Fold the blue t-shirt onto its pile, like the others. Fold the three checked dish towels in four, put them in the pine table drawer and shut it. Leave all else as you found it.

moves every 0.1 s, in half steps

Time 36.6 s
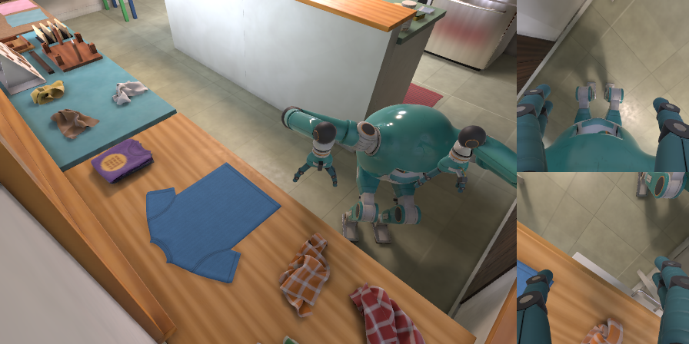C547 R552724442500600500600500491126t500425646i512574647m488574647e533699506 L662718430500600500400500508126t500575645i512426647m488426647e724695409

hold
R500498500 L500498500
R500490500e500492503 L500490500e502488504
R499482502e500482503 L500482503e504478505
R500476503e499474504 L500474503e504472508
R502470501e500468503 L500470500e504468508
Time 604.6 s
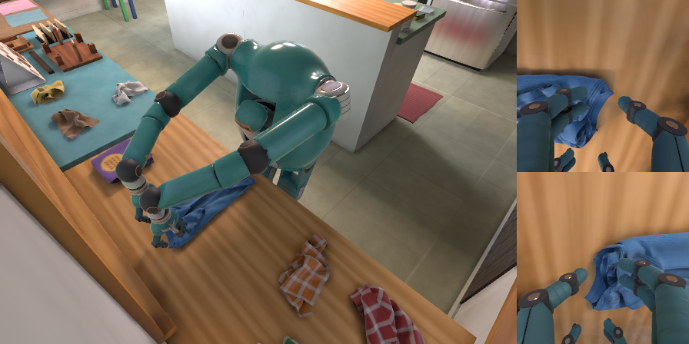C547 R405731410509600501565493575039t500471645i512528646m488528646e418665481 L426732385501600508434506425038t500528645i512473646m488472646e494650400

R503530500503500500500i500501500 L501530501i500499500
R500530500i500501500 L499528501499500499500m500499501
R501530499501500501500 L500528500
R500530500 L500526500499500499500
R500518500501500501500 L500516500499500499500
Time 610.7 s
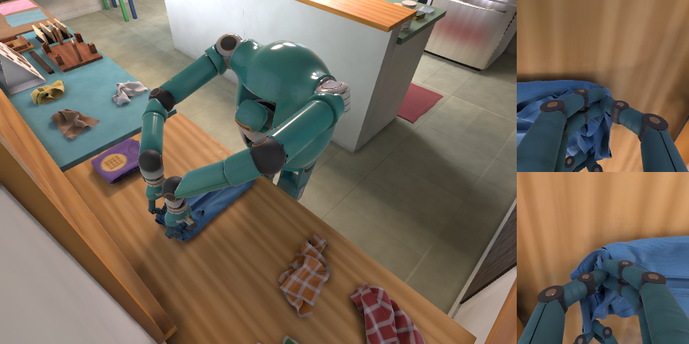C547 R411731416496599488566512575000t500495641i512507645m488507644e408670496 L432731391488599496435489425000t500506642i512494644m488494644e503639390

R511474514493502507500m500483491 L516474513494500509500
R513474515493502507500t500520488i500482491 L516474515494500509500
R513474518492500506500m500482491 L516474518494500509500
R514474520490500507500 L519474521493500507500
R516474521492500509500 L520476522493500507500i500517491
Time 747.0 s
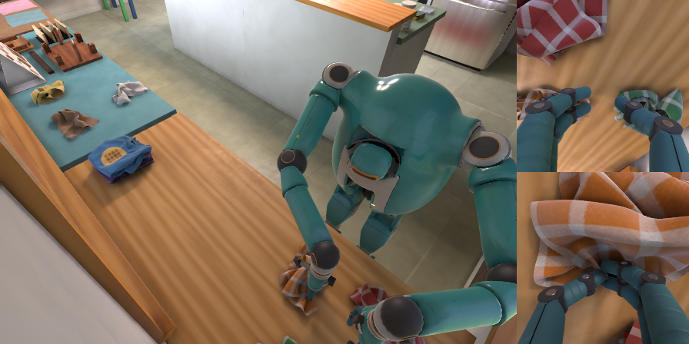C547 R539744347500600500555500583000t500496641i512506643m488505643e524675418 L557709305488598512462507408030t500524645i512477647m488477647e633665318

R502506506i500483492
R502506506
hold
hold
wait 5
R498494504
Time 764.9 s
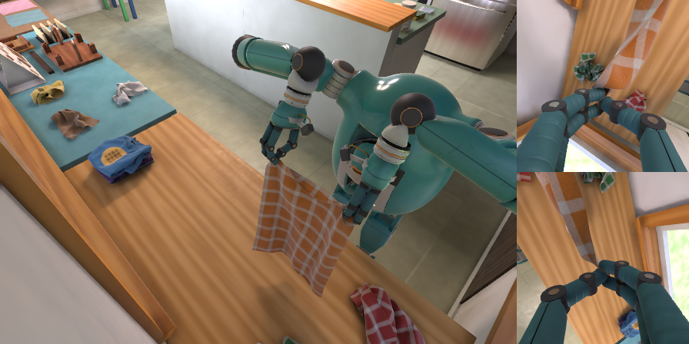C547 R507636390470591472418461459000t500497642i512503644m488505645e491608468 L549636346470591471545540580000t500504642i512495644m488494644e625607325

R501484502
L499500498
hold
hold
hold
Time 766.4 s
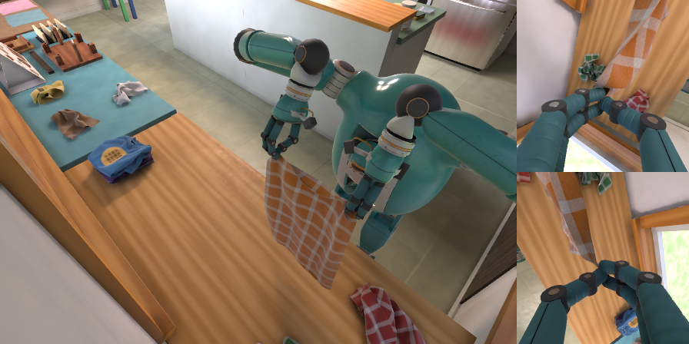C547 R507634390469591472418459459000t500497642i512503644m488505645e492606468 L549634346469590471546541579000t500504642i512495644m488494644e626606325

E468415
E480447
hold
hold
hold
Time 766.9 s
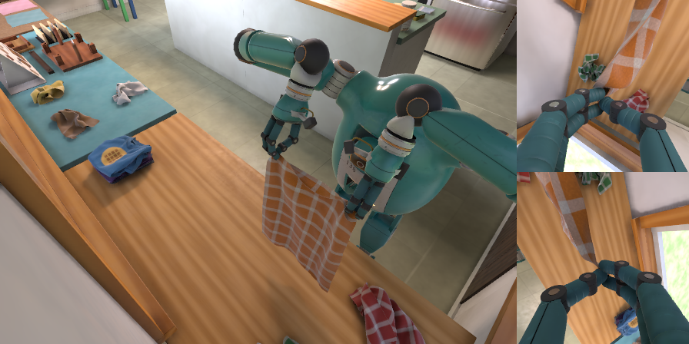C547 R507634390469591472418459459000t500497642i512503644m488505645e492606468 L549634346469590471546541579000t500504642i512495644m488494644e626606325

hold
hold
hold
hold
hold
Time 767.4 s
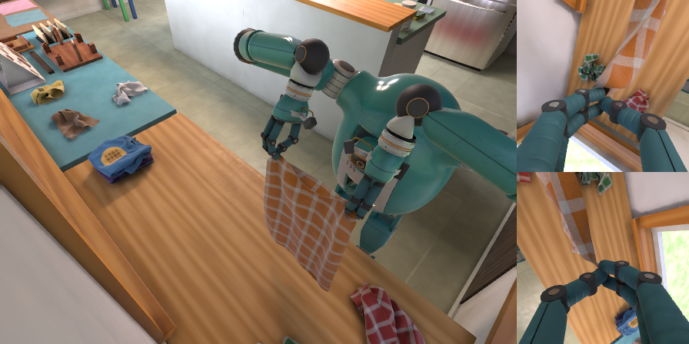C547 R507634390469591472418459459000t500497642i512503644m488505645e492606468 L549634346469590471546541579000t500504642i512495644m488494644e626606325

hold
hold
hold
hold
hold
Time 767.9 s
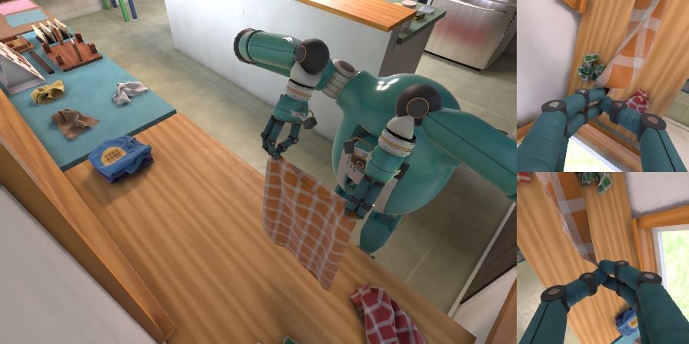C547 R507634390469591472418459459000t500497642i512503644m488505645e492606468 L549634346469590471546541579000t500504642i512495644m488494644e626606325

hold
hold
hold
hold
hold
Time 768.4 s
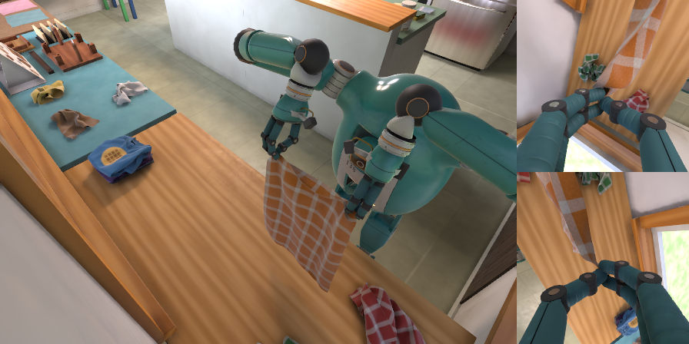C547 R507634390469591472418459459000t500497642i512503644m488505645e492606468 L549634346469590471546541579000t500504642i512495644m488494644e626606325

hold
hold
hold
hold
hold
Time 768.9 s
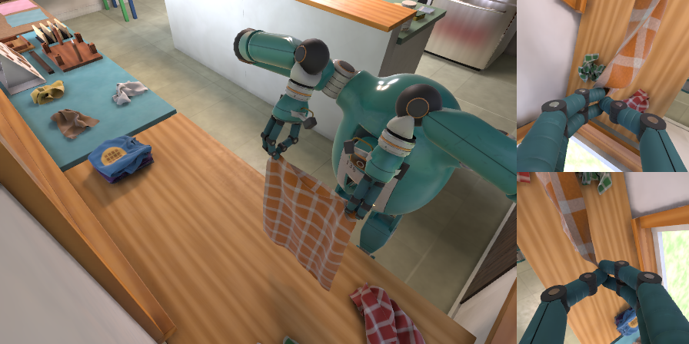C547 R507634390469591472418459459000t500497642i512503644m488505645e492606468 L549634346469590471546541579000t500504642i512495644m488494644e626606325

hold
hold
hold
hold
hold
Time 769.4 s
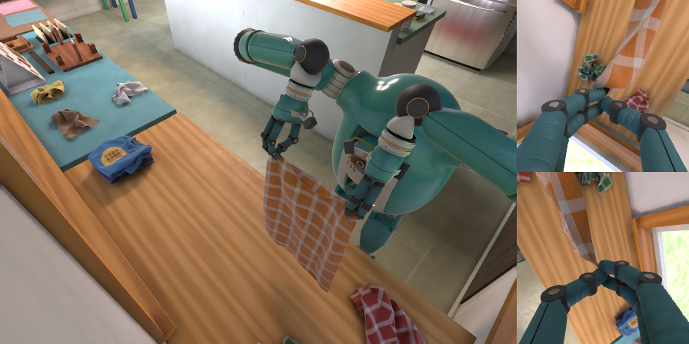C547 R507634390469591472418459459000t500497642i512503644m488505645e492606468 L549634346469590471546541579000t500504642i512495644m488494644e626606325

hold
hold
hold
hold
hold
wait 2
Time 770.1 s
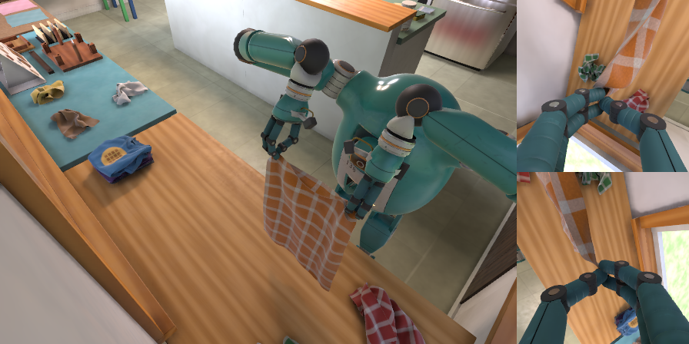C547 R507634390469591472418459459000t500497642i512503644m488505645e492606468 L549634346469590471546541579000t500504642i512495644m488494644e626606325

hold
R499500501499498501500
R497500503499494501500 L503500497499504499500
R496498504501492501500 L504500496497506497500
R495498506503492503500 L505498494497508497500
R493500504503494503500 L504498493497508497500
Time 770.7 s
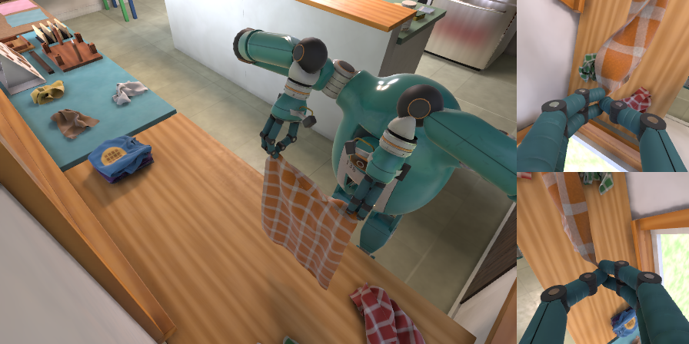C547 R506634391469591471421458455000t500497642i512503644m488505645e492606470 L550634345469590470549542576000t500504642i512495644m488494644e627606325

R493500504501494501500 L504500493500506497500
R495500506501494501500 L504500493500504497500
L503500497499504499500
R500500500
hold
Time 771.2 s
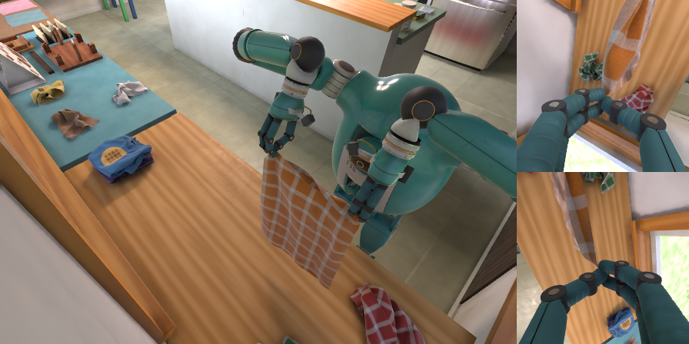C547 R505634392469591471423458452000t500497642i512503644m488505645e491606471 L551634344470591471553541574000t500504642i512495644m488494644e628606324

hold
hold
hold
R499500499 L499500499
hold
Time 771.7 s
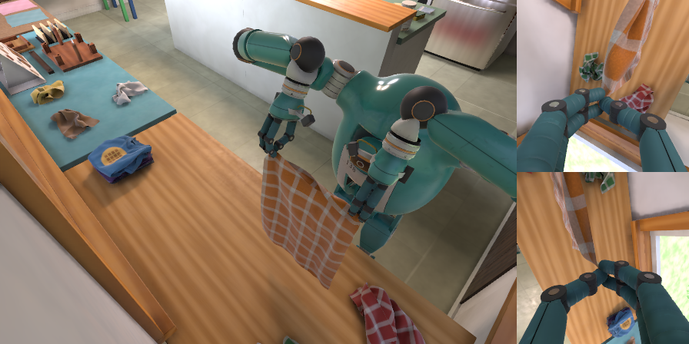C547 R505634392469591471423458452000t500497642i512503644m488505645e491606471 L551634344470591471553541574000t500504642i512495644m488494644e628606324

R499500499500498500500
hold
hold
hold
hold
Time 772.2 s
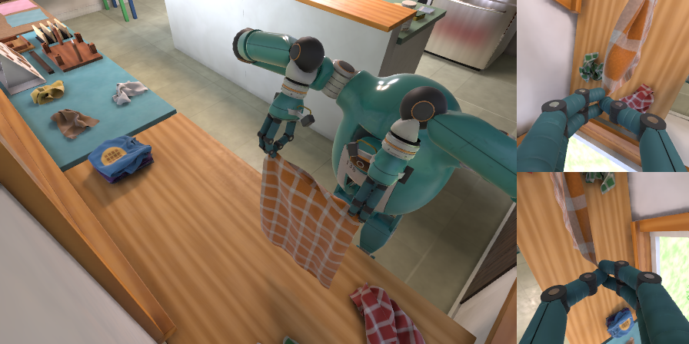C547 R505634392469591471423458451000t500497642i512503644m488505645e491607471 L550634344470591471553541574000t500504642i512495644m488494644e628607324

hold
hold
hold
hold
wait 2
B499499500
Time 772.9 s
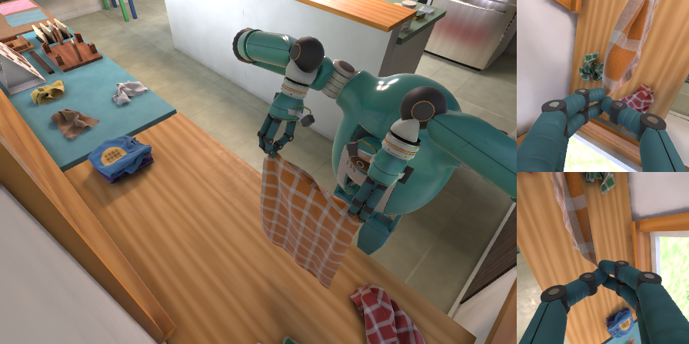C547 R505634392469591471423458451000t500497642i512503644m488505645e491607471 L550634344470591471553541574000t500504642i512495644m488494644e628607324

B499497500
B498495500
B497492500
B496489500
R500500503 B495487500
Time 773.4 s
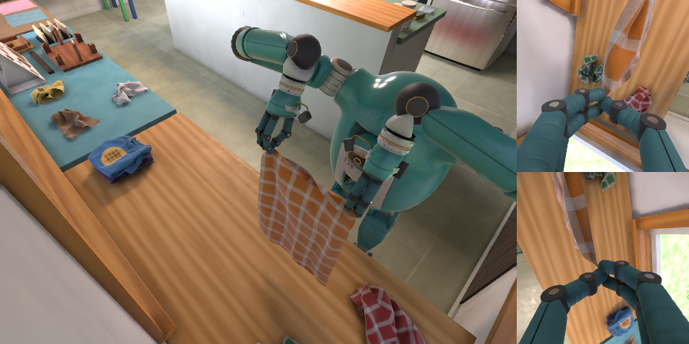C547 R504634395469591471423458451000t500497642i512503644m488505645e490607474 L549634348470591471553541574000t500504642i512495644m488494644e626607328

B494484500
B494482501
B493480501
B492478500
B491475500
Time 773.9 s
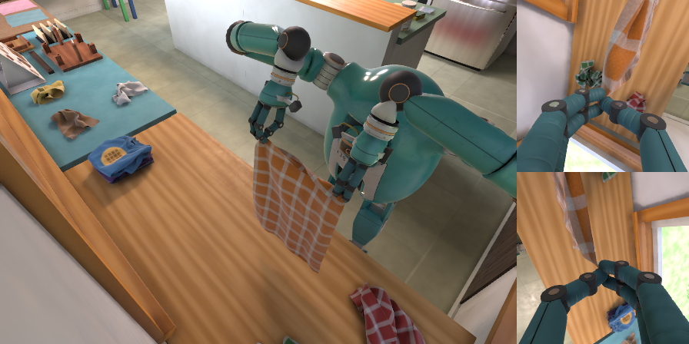C547 R499634406469591471424458451000t500497642i512503644m488505645e485607484 L544634358470591471553541574000t500504642i512495644m488494644e622607338

B490473500
B490472501
B489470501
B488468500
B488466500
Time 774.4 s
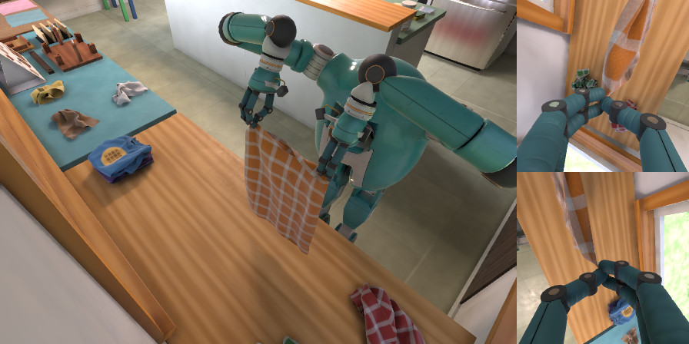C547 R492634422470591471424458451000t500497642i512503644m488505645e479607499 L538634374470591471553541574000t500504642i512495644m488494644e615607353

B488465501
B487464501
B486463500
B486463500
B486462501
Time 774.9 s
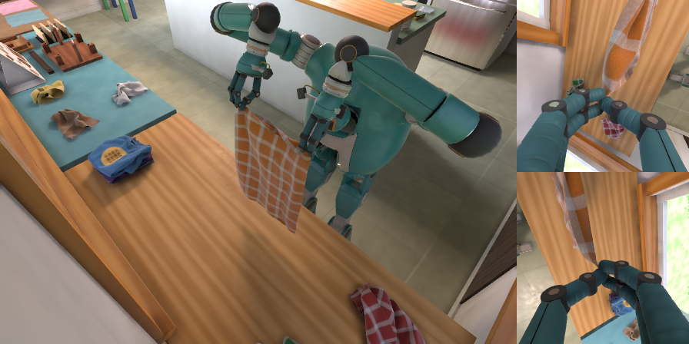C547 R484634441470591470424458451000t500497642i512503644m488505645e470607519 L529634394470591471553541574000t500504642i512495644m488494644e607607373

B486461501
B486460501
B485460500
B485460500
B486460501
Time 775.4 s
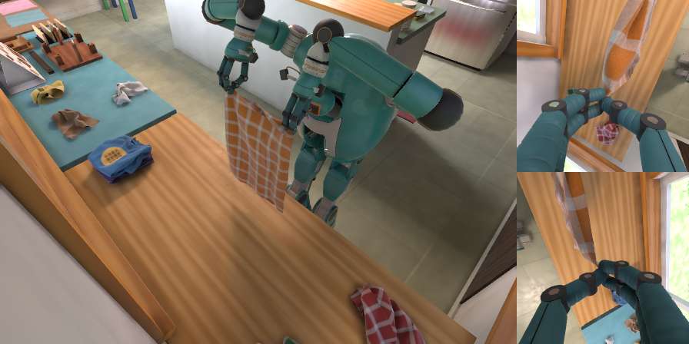C547 R475634462470591470424458450000t500497642i512503644m488505645e461607539 L520634415470591471553541574000t500504642i512495644m488494644e598607394

B486460501
L499500499 B486461501
B486462500
B486462500
B486462501
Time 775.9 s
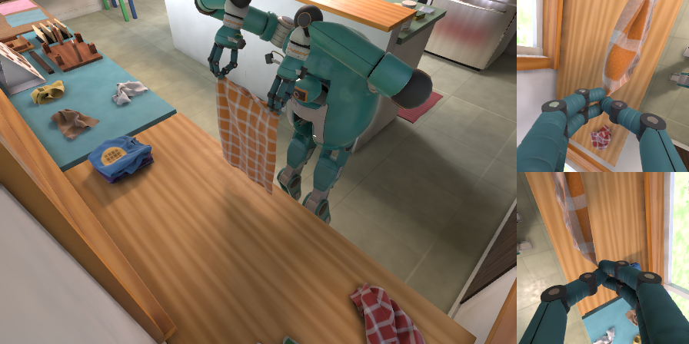C547 R466634483470591470424458450000t500497642i512503644m488505645e452607560 L511634435470591471553541574000t500504642i512495644m488494644e589607414

B487464501
B488465501
B488467500
B488469500
B489470500
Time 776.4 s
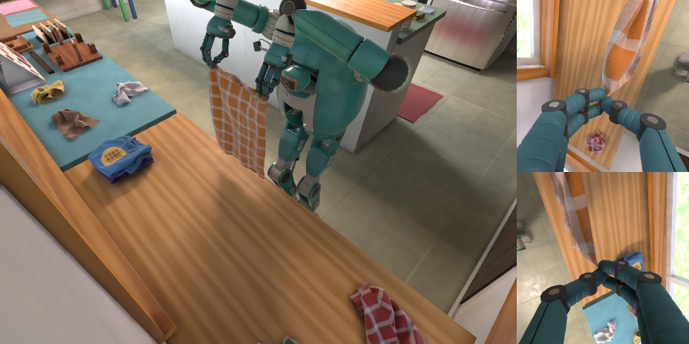C547 R458634500470591470424458450000t500497642i512503644m488505645e444607578 L504634453470591471552541574000t500504642i512495644m488494644e581607433

B490471501
B490473501
B491475500
B492478500
B493480500
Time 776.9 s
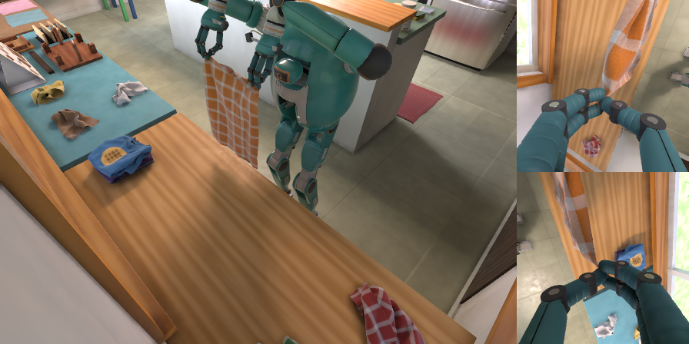C547 R452634513470591470424458450000t500497642i512503644m488505645e437607591 L498634466470591470552542574000t500504642i512495644m488494644e575607447

B493482501
B494484501
B495487500
B496490500
B497492500
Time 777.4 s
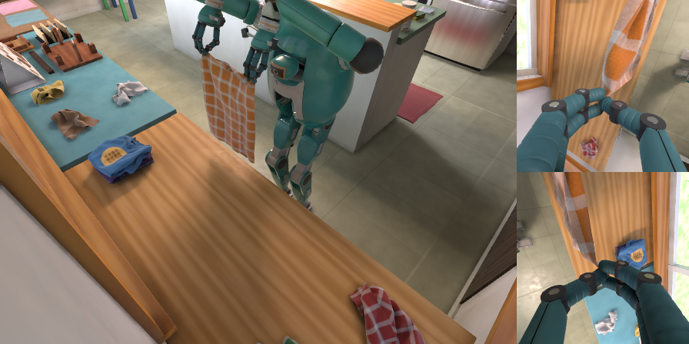C547 R449634521470591470424458450000t500497642i512503644m488505645e434607599 L495634473470591470552542575000t500504642i512495644m488494644e572606455

B498495500
B499497500
hold
hold
hold
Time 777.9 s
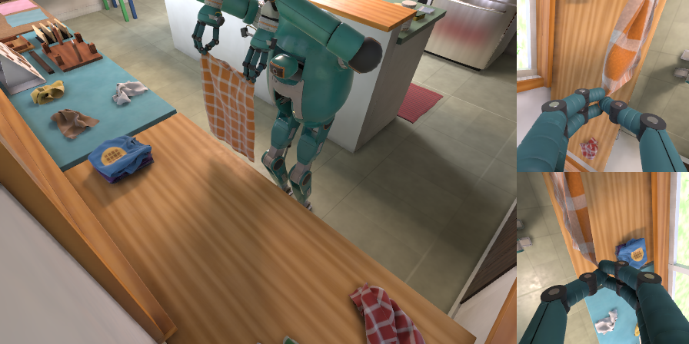C547 R448634521470591470424458450000t500497642i512503644m488505645e433607601 L494634474470591470552541575000t500504642i512495644m488494644e572607456

hold
hold
hold
E500501
E500516
